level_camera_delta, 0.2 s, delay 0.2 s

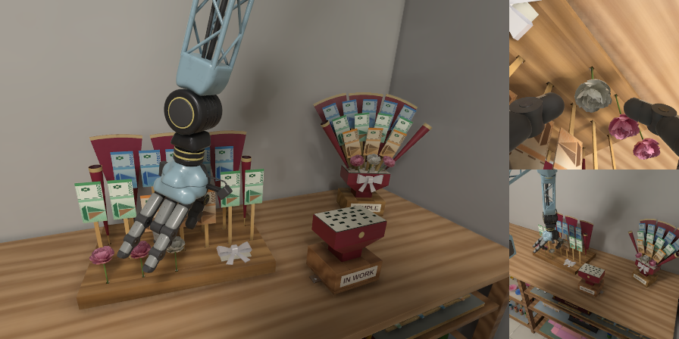R -160 343 539, -18 98 5, -39 -2 -92, 59, tips 0 -42 166, 30 125 157, 0 40 168, -30 125 157. Base. Camera 490, 1 33 94, 100 -3 0

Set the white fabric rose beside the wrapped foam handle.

R498506501501499501501t500500500i500500500m500500500r500500500 B500500500
